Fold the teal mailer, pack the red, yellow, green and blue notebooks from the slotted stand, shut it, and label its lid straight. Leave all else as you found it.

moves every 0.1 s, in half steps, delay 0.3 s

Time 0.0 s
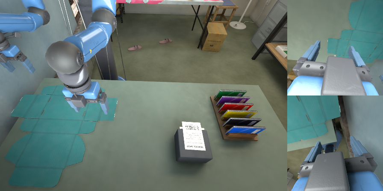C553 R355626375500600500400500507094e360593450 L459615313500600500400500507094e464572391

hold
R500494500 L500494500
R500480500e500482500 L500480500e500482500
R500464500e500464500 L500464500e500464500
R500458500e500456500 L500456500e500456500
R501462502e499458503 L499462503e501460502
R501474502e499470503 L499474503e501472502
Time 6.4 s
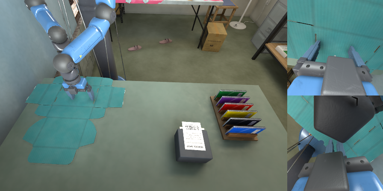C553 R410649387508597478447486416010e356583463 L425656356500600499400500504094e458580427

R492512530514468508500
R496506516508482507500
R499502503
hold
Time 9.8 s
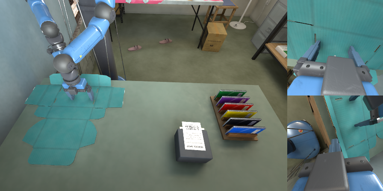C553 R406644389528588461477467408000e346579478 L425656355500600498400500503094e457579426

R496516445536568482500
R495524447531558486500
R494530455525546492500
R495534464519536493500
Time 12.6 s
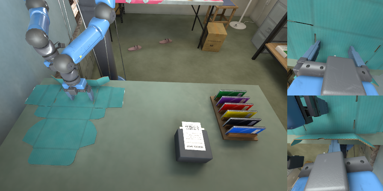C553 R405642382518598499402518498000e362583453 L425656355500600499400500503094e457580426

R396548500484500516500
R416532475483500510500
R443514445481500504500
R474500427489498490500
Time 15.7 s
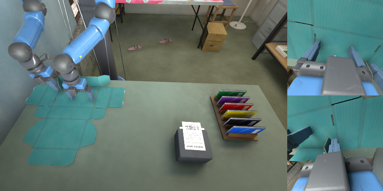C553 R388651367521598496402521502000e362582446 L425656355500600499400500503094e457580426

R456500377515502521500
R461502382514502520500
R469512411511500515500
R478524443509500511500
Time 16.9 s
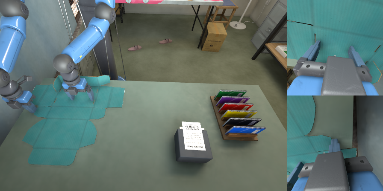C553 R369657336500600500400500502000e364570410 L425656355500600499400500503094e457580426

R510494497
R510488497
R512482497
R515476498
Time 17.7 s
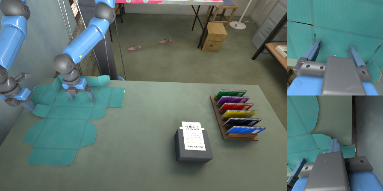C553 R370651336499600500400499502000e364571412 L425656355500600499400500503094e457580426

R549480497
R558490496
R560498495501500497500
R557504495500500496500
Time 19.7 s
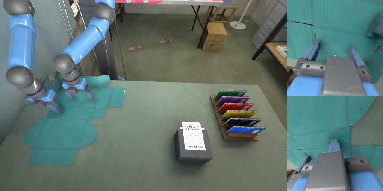C553 R401654335514599499401514502000e374567407 L425656355500600499400500503094e457580426

hold
hold
R500504496
R497502495
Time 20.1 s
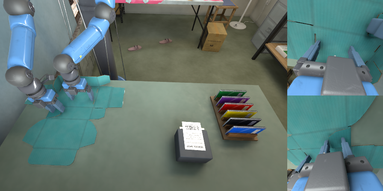C553 R401654336514599500401514502045e373567407 L425656355500600499400500503094e457580426

R492494493501500502500
R483486491503498505500
R469490486506498510500
R455498482511500515500
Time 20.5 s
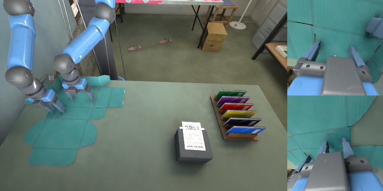C553 R400654335514599500401514502045e373567407 L425656355500600499400500503094e457580426

R452502482511500515500
R458502483510500513500
R475502489505500509500
R492502493
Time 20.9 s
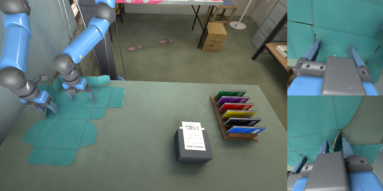C553 R393652333505600505400505502045e373564403 L425656355500600499400500503094e457580426

hold
hold
hold
R501502497502500499462
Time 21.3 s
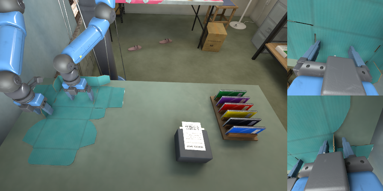C553 R388652332500600508400500502045e373560397 L425656355500600499400500503094e457580426

hold
R500502496
hold
hold
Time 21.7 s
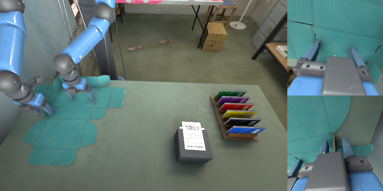C553 R388652332501600509400501502045e373560397 L425656355500600499400500503094e457580426

hold
hold
hold
R501500497498500501497
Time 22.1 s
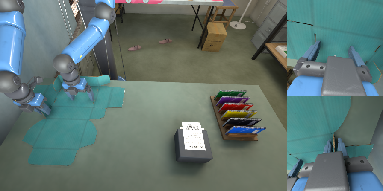C553 R388652332501600509400501502014e373559397 L425656355500600499400500503094e457580426

R501492506494500501500
R502484520489498502500
R502478531487498501500
R503480540486500499500
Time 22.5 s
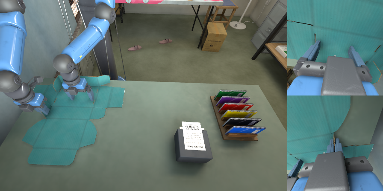C553 R388652332500600507400500502006e373560398 L425656355500600499400500503094e457580426

R503486545486500499506
R504494546487498501500
R507502547487498501500
R505512548486498499500
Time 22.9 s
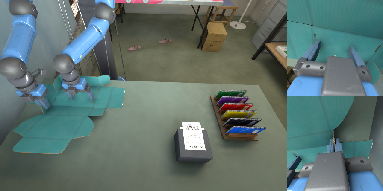C553 R388648338500600493400500503007e370573415 L425656355500600499400500505094e457580426

R505522544486496499500
R504530542485496502500
R504534535485498502500
R504538530488498500500
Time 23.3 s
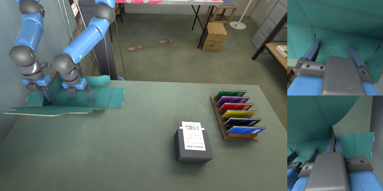C553 R388647348500598479400500503008e367580433 L425656355500600499400500505094e457580426

R503540521493498500500
R503538510497496502500
R503530501500498500500
hold
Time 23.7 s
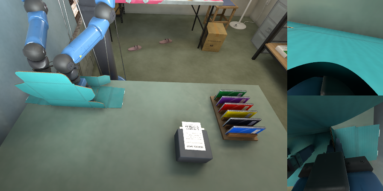C553 R388653355499595468400500503007e364582446 L425656355500600499400500505094e457580426

hold
R502522499 L506520503500498500460
L510494506496498500460
L518464508492498502460
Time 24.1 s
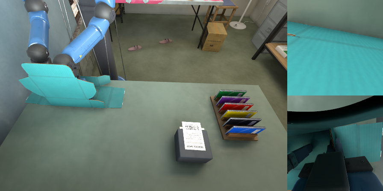C553 R389655355499594466400500503007e363583448 L425656355500600499400500505094e457579426

L545448506492500514500
L578458510495502526500
L603478510497502534460
L613494503498504540460
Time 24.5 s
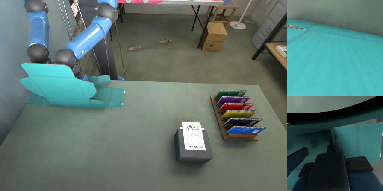C553 R389655355499594466400500503007e363583449 L428651357498600494400498505089e460581431

L611502484501504546460
L599504463504502546460
L565504441507502540469
L531506426509502532500
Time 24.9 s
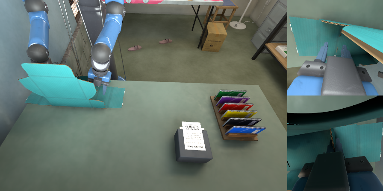C553 R389655355499594466400500503007e363583448 L450646359470595493405470507038e467583442

L514506420512502528500
L490506427511502523500
L463506441508502518500
L453508479505500509500
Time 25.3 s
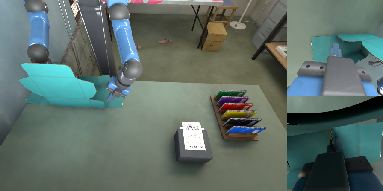C553 R389655355499594466400500503007e363583448 L462647346443582498418443506000e474580424

L459508517502498499500
L472508544491498489500
L486506555480500482500
L483506558474498476500
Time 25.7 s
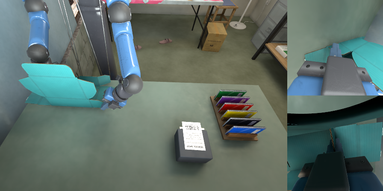C553 R389655355499594466400500503007e363583449 L455648337434575503425434503000e478572406

L466506552470496473500
L446508543469494471500
L435508524470492464500
L437502507471490466500
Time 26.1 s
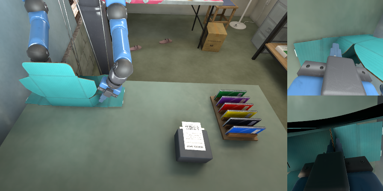C553 R389655355499594466400500503007e363583448 L451648349446583488416447511000e471581429

L443502489473490469500
L452502473476492479500
L459500461478494490500
L471500466485498497500
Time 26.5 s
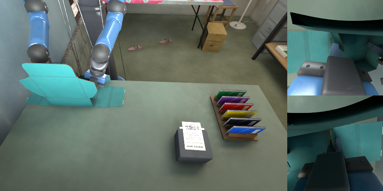C553 R389655355500594466400500502007e363583448 L437649354469589466405473515000e468583450

L488500484493500500500
L499500494
hold
hold
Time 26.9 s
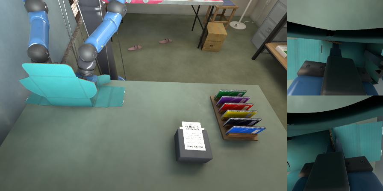C553 R389655355499594466400500502007e363583448 L430648348477585453403482514000e468583450

hold
hold
L500504493
L499506491
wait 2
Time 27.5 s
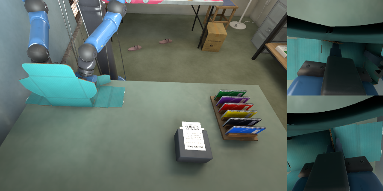C553 R389655355499594466400500502007e363583448 L430648348477585452403482515000e468583450

L518502515512500505500
L541502534522502510500
L553506532527506519500
L557506515531510526500
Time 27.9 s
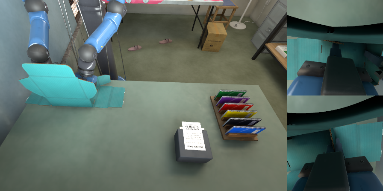C553 R389655355500594466400500503007e363583448 L430649348477585452403482515000e468583449

L561498494534510526500
L558490489534508519500
L530476508531502489500
L499462533523496456500
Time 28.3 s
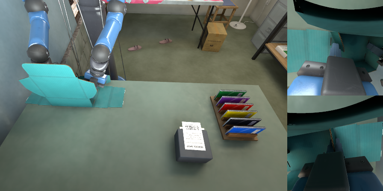C553 R389655355500594466400500502007e363583448 L441649354464588471407466514000e468583449

L483454550520494442500
L479450559518494443500
L474458582512496461500
L469470606506498483500
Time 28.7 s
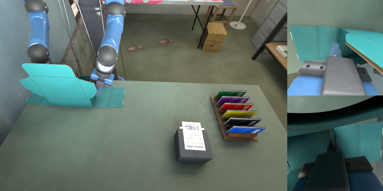C553 R389655355499594466400500502007e363583448 L448644357470595491405471508000e467583441

L474494610503500494500
L485520597
L495550563
L504574527
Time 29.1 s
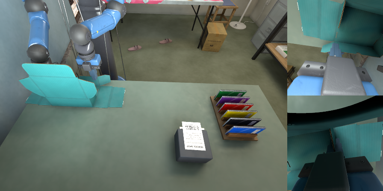C553 R389655355500594466400501502007e363583448 L442634375499600499400499503000e468583451

L523576503494500501500
L541564487485500502500
L555544470477500500500
L559524454471500503500
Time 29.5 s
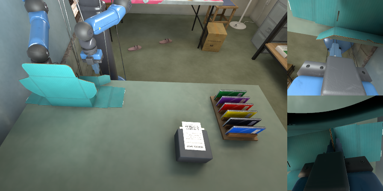C553 R389655355500594466400500502007e363583448 L441644391500600499400500503000e474582463

L543508435480502509500
L519496422493502516500
L489488418506504522500
L463486429515504526500
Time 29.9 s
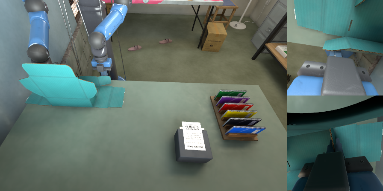C553 R389655355500594466400500502007e363583448 L452654385499599483400499503000e474580470

L442488448524502518500
L429490470530502508500
L427494494522500501500
L435498515
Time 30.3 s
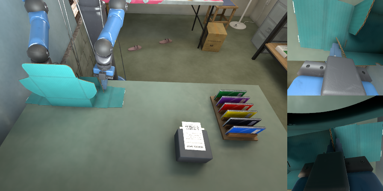C553 R389655355500594466400500502007e363583448 L450652370482597486402483505000e468583456

L449502532
L465506535
L482506520
hold
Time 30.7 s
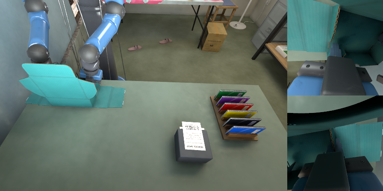C553 R389655355500594466400500502007e363583448 L435650368480598501402480503000e467583444

hold
hold
hold
hold
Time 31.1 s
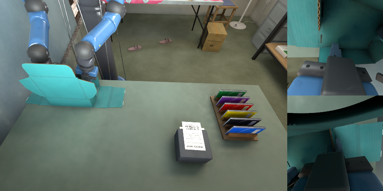C553 R389655355500594466400500502007e363583448 L430651373480598500402480503000e467583447

hold
L500500500
hold
L499502498
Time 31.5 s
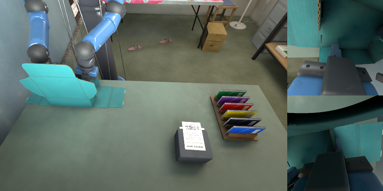C553 R389655355500594466400500502007e363583448 L430651373479598500402479503000e467583447

hold
hold
L512488481484502500538
L529476467466502501500
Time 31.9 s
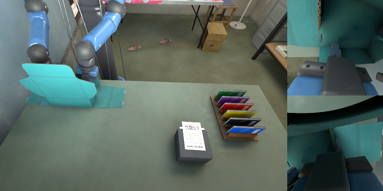C553 R389655355500594466400500502007e363583448 L430651373479598500402479503000e467583448

L542472464453500502500
L547470461445498497500
L538468457445492486500
L522470455452486477500
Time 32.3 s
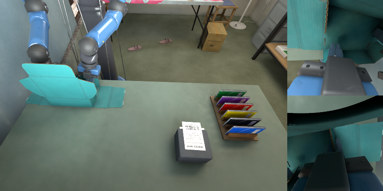C553 R389655355500594466400500502007e363583448 L435647369479596484402479507012e469583453

L508492463462488478500
L503520473474490483500
L501544486486494492500
L498554492
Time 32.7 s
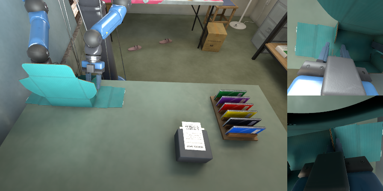C553 R389655355500594466400500502007e363583448 L442641361492585447400494506038e473581465

L498546497
L498528497
L500516488
L500512479
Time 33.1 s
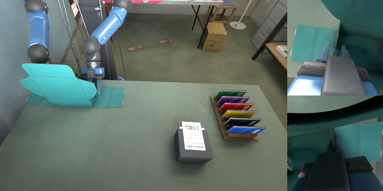C553 R389655355500594466400500502007e363583448 L442650358498580439400500503038e475582464

L500514477
L500514477
L501512486
hold
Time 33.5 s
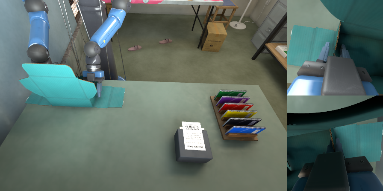C553 R389655355500594466400500502007e363583448 L441653356498580440400500503038e473582461

hold
L502506499499500498469
hold
hold
hold
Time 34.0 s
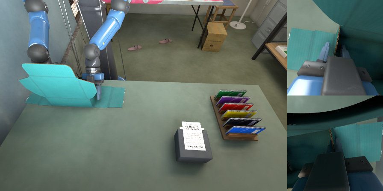C553 R389655355500594466400500502007e363583448 L441653353498580440400500503038e472583458

hold
hold
hold
hold
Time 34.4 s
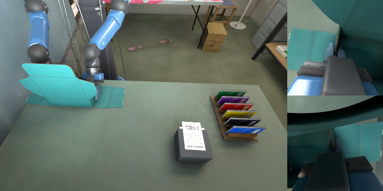C553 R389655355500594466400500502007e363583448 L441653353498580440400500504009e472583458

R500502496500500500500
hold
hold
R500502500
hold
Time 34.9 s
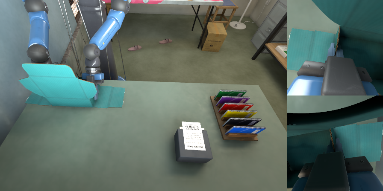C553 R389655355500594466400500502007e363583448 L441653353498580440400500504007e472583458

R500502500500500500510
R500502500500500500508
hold
hold
R500498500
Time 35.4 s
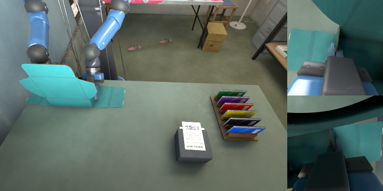C553 R389655355500594466400500502007e363583448 L441653353498580440400500503007e472583459

R498480501 L502506499500500500500
R500458500 L501506497
R499440498
R503430498503500501500 L508506498
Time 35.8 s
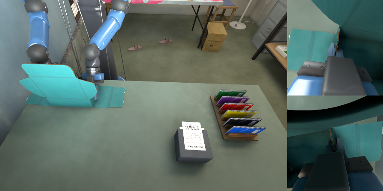C553 R389655355499594466400500502015e363583448 L441653353498580440400500504007e472583459

R513438502507500500500 L533506497
R515456505513500499500 L559506498
R493482516523500500500 L572504500
R469506523531500501500 L573504499
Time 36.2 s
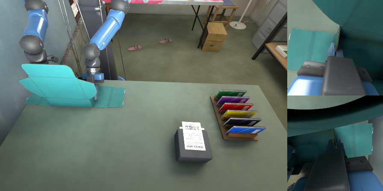C553 R389642355499594467400500502015e363583450 L442653353498580440400500504007e472583458

R458528520530500499500 L571504498
R451540512525500499500 L562504499
R430548506519500501500 L535504500
R418554506516500500500 L512506500
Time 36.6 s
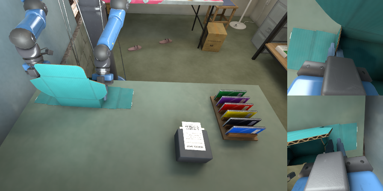C553 R388637358500598483400500502015e364582445 L455653352498580440400500504007e470582462

R442556504 L503508501
R473552502503500501500 L503510501
R494530501
R499508498501502502500
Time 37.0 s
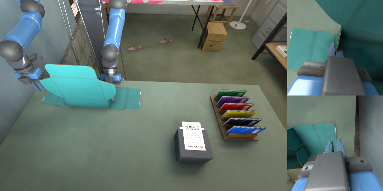C553 R373648361501600499400501502015e362582440 L463653352498580440400500504007e468582463

hold
R502500499
hold
hold
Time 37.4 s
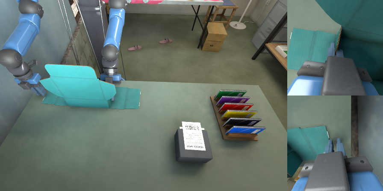C553 R369655361500600500400500503015e362581439 L463653352498580440400500503007e468582463

R502500499
R503498501
hold
R502500499
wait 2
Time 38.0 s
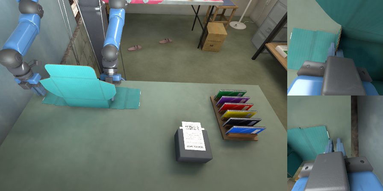C553 R369654361500600500400500503015e362581439 L463653352498580440400500503007e468582463

R501506502
R501514506500502500500
R502514508
R506508503500502500500
R509502499
R512500497
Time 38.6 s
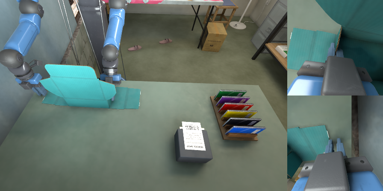C553 R370656362500600500400500504015e362581440 L463653352498580440400500503007e468582463

R512498497
R511496498
R508490498501500495500
R508484498499500487500
